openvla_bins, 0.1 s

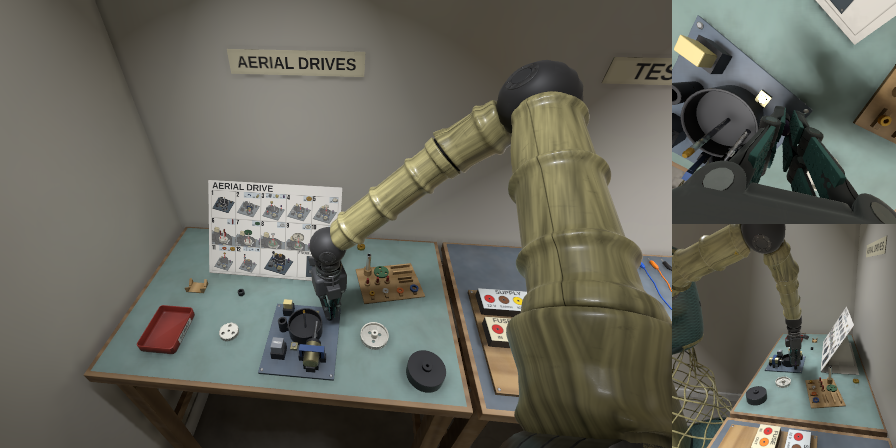R -17 230 910, 1 78 63, 96 -19 23, 9. Base. Head -28 39. Camera 1634, 0 -77 -63

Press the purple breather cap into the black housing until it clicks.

128 129 130 128 128 128 0 128 128 128 128 128
